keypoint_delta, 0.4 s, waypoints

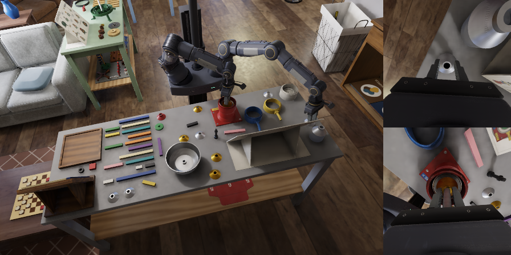R 128 1007 981, 0 100 0, -40 0 -92, 26. L 625 1121 895, 13 98 -17, -80 0 -59, 36. Base. Camera 1151, -6 78 62, 100 8 0

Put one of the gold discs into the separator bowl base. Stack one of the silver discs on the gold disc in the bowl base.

R501504501505500512493499484 L501500501527499520469500477 B500500500
